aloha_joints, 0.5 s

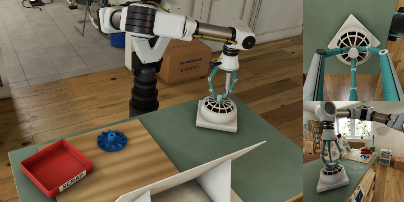R joints 119 6 -105 92 -69 78 105, 445 137 104, 1 0 -100, -91 41 -1, 26, tips 0 -19 200, 17 10 200, -17 10 200. Torso joints 259. Camera 1292 -591 826, -73 36 -58, 40 91 6
[2.069, 0.109, -1.832, 1.605, -1.203, 1.354, 1.830, 0.15, 0.000, -0.019, 0.200, 0.017, 0.010, 0.200, -0.017, 0.010, 0.200, 0.259]

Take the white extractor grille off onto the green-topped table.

[2.076, 0.109, -1.825, 1.601, -1.197, 1.363, 1.828, 0.13, 0.000, 0.009, 0.188, -0.019, -0.012, 0.182, 0.020, -0.011, 0.183, 0.259]
